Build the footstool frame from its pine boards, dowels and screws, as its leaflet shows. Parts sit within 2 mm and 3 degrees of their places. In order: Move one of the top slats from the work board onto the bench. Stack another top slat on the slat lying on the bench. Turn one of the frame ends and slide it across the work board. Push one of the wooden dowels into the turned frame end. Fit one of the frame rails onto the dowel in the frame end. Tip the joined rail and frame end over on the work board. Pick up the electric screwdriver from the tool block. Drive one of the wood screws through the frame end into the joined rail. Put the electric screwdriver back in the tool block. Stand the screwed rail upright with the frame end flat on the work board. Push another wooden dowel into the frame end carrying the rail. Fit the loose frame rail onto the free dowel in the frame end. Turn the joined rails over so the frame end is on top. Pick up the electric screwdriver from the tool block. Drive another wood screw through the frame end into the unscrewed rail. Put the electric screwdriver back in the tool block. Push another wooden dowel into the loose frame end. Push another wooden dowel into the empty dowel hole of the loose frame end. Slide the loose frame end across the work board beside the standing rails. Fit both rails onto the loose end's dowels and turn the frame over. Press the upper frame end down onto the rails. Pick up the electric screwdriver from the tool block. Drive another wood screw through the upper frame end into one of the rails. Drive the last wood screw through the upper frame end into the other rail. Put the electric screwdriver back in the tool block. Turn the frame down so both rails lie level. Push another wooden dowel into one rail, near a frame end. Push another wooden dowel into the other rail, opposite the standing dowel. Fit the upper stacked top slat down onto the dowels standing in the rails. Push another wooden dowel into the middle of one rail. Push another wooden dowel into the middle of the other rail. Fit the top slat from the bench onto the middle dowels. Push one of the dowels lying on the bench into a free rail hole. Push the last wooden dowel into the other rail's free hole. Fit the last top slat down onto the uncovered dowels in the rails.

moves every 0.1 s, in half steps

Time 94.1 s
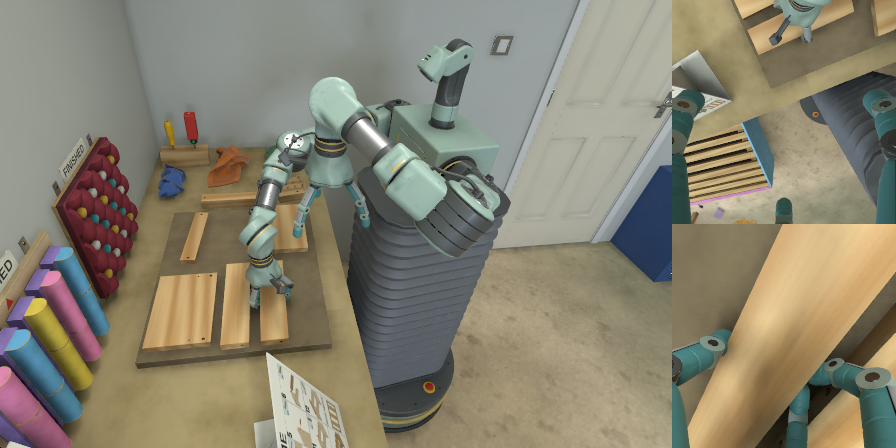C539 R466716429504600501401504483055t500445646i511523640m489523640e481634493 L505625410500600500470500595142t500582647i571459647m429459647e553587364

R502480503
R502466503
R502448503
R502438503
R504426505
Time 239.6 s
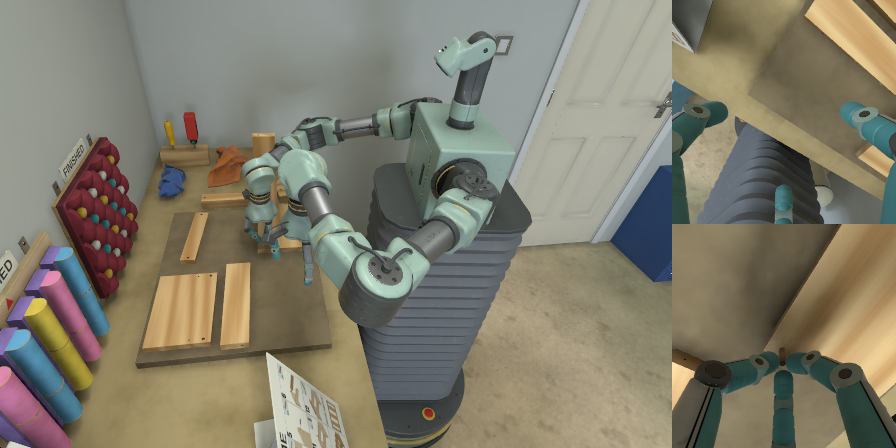C539 R457705481500600500598500517009t500486646i510506646m490506646e492645542 L493658409500600500403500526108t500562646i554469646m446469647e526610348

R516480505m495503500
R522490506
R522496506
Rt500499500
R507504502
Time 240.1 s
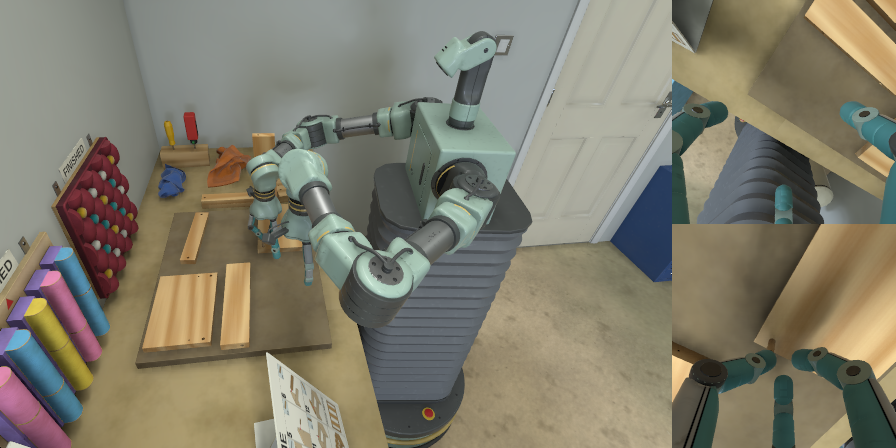C539 R460704482500600500598500517017t500483646i515508647m485508646e492644545 L493658409500600500403500526108t500562646i554469646m446469647e526610348

R504512502
R501520502
R501524502
R498526501
R501532502
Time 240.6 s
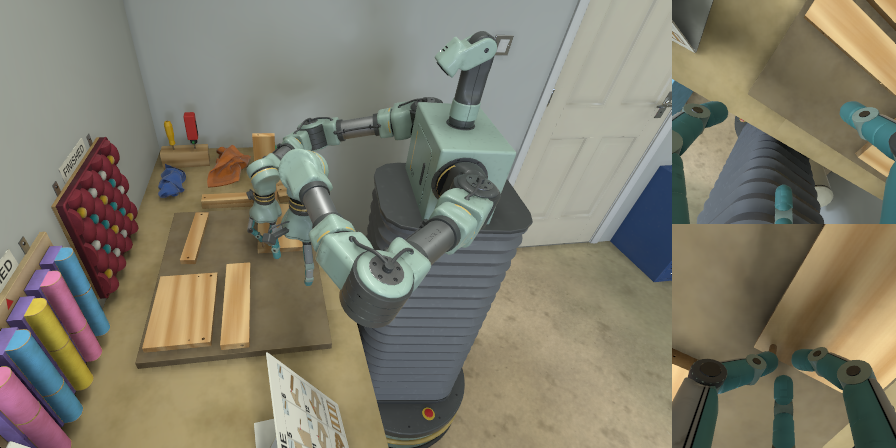C539 R459707482499600500598501517015t500486644i515508647m485508647e492646544 L493658409500600500403500526108t500562646i554469646m446469647e526610348

R501536502t500497502
R504538502t500495504
R505536504t500493505
Rt500491506
Rt500488507
Rt500486508
Rt500484509
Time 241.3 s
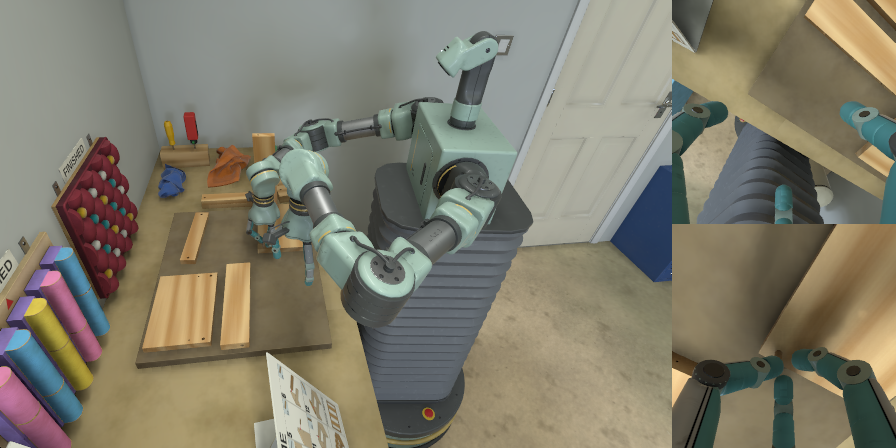C539 R458708481497600499598503517012t500490642i515508647m485508647e493647544 L493658409500600500403500526108t500562646i554469646m446469647e526610348

Rt500482509
R511536504t500481509
R510538503t500479509
R508542504t500478510
Rt500476510
R510542503t500474511
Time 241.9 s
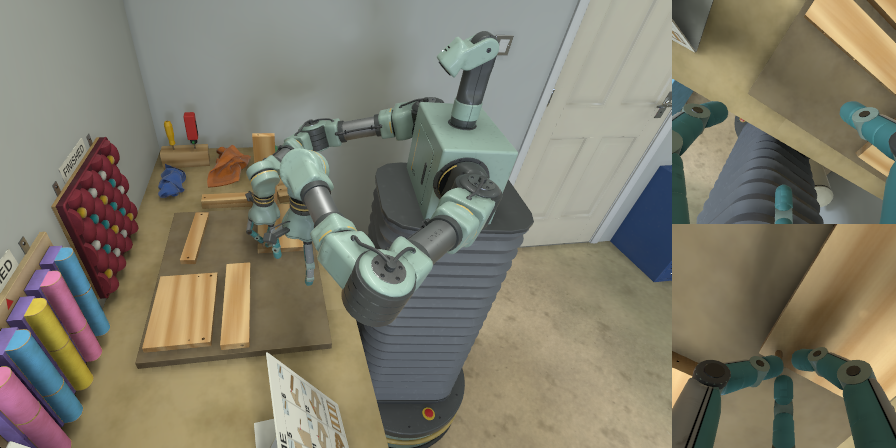C539 R458708481497600499598503517012t500491642i515508647m485508647e493647544 L493658409500600500403499526108t500562646i554469646m446469647e526610348

Rt500472511
Rt500471511
Rt500470511
Rt500469511
R503524500t500494502
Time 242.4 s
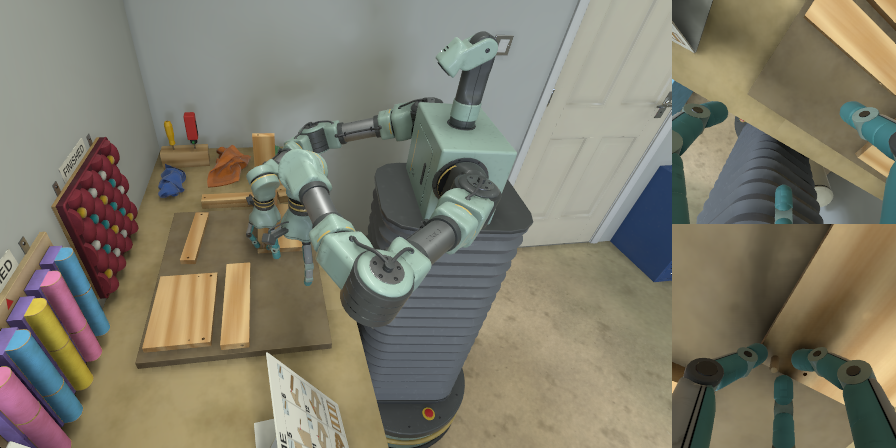C539 R458712482498600500599502517023t500474650i515508647m485508646e493649543 L493658409500600500403500526108t500562646i554469646m446469647e526610348

R510538503502500493500t500495501
R512556503503500490500t500496501
R514560505t500497501
R514558505501498489500t500498501
Rt500506499i498499500m505498498
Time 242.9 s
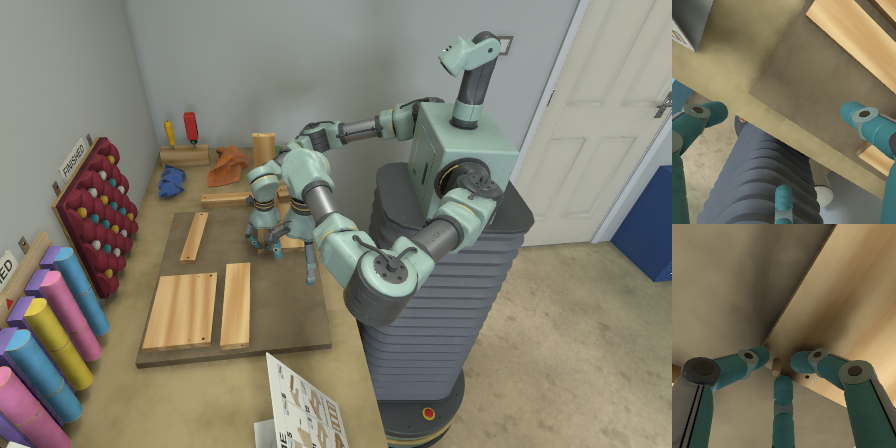C539 R458712481497600500599503517021t500477648i513508644m484508647e493649542 L494657409499600500403499526108t500562646i554469646m446469647e526610348

Rt500513496i493495497m511495495
R498500501500500500500t500517493i488492494m516491491
Rt500515495
Ri494495497
R505498504
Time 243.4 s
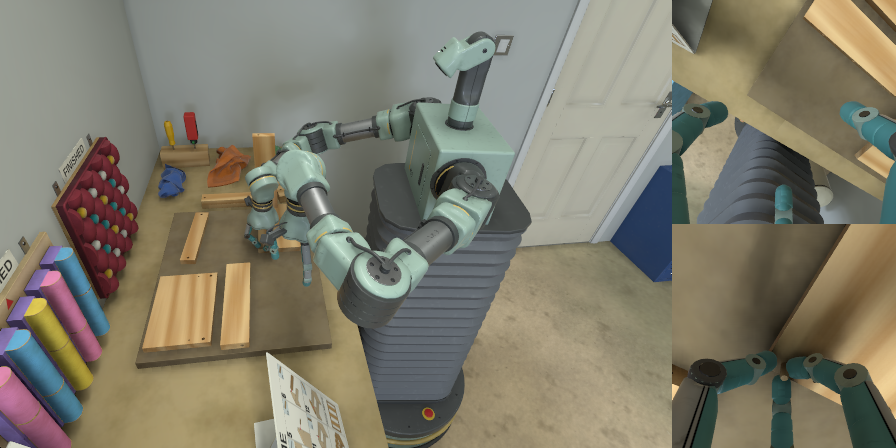C539 R456713481496600500599504517011t500484645i507507643m485506646e493649543 L492658409500600500403500526108t500562646i554469646m446469647e526610348

hold
Rt500509496i495494497m514495493
Rt500508496i496495497m513496493
Rt500507496i497495497m512496494
R501496502t500502499i502498500m505500497
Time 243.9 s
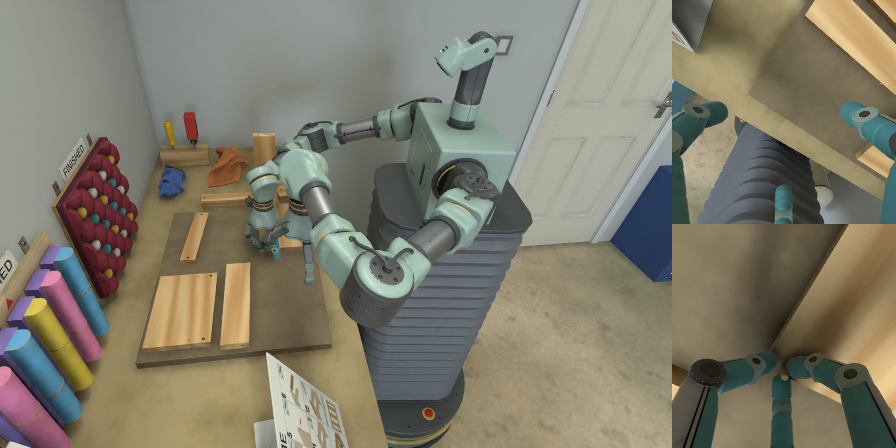C539 R457713481497600500599503517012t500484645i508507643m486506646e493649543 L493658409500600500403500526108t500562646i554469646m446469647e526610348

R502494503t500494501i510503503m497504500
R502488503t500491502i514505504m493507501
R501480504t500490501i514506503m492507501
R500470503500500497500t500494501i512506503
R501460502501500494500t500498500i504502501
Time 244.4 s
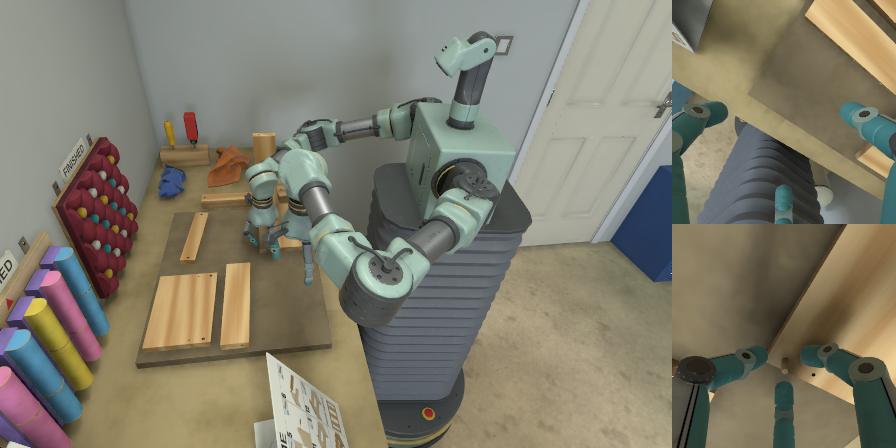C539 R457709482498600500599502517035t500475647i523513647m478512646e493647543 L493658409500600500403500526108t500562646i554469646m446469647e526610348

R501452502m499500500
R501454502499500496500i498499499
R501470502
hold
hold
hold
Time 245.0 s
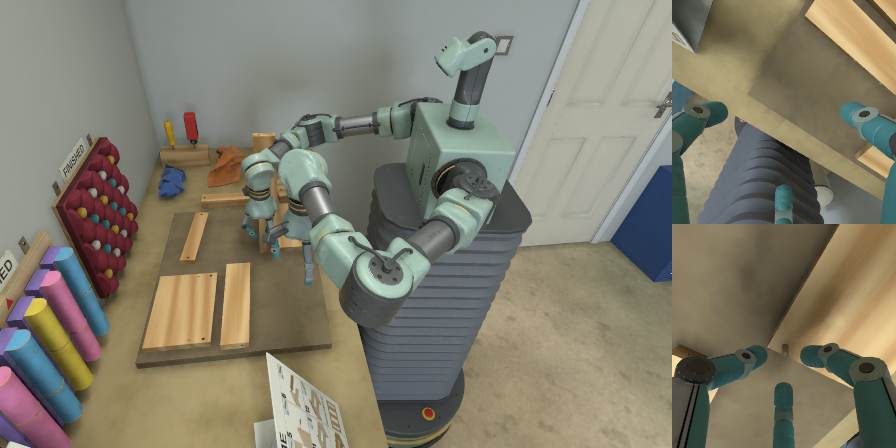C539 R457703481501600500599499517034t500475647i522513646m478512646e491642543 L493658409500600500403500526108t500562646i554469646m446469647e526610348

R503480500
R503458500
R501426502
R502402503
R500380503
